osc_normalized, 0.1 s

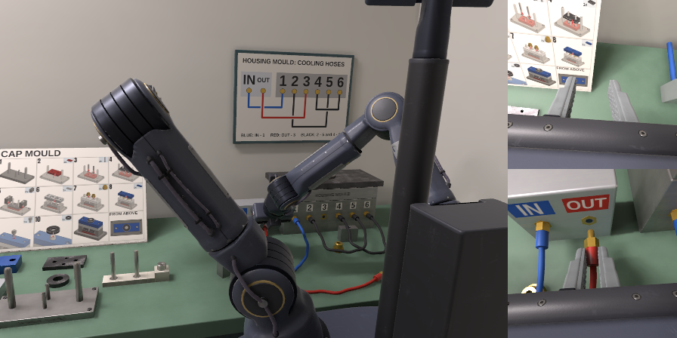R 552 50 63, 72 -1 -69, -1 -100 0, 14. L 561 401 287, 70 0 -71, 0 -100 0, 39. Base. Camera -525 389 526, 93 -26 -25, -26 -97 4

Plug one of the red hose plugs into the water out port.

[0.014, 0.006, 0.000, -0.001, 0.001, 0.007, 0.99, 0.000, 0.000, 0.000, 0.000, 0.000, 0.000, 0.28, 0.000, 0.000, 0.000]
